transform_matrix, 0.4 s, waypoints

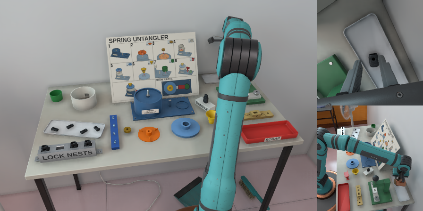R 693 -401 74, 6 11 -99, 88 -47 0, 31. Base. Camera -351 371 771, 74 -30 -60, -38 -93 0
matrix: 0.470 0.881 0.061 0.693 0.874 -0.473 0.105 -0.401 0.122 0.004 -0.993 0.074; gripper: 0.031
base: 0.000 0.000 0.000

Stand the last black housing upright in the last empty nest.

matrix: 0.547 0.836 0.049 0.691 0.833 -0.549 0.073 -0.414 0.088 0.001 -0.996 0.044
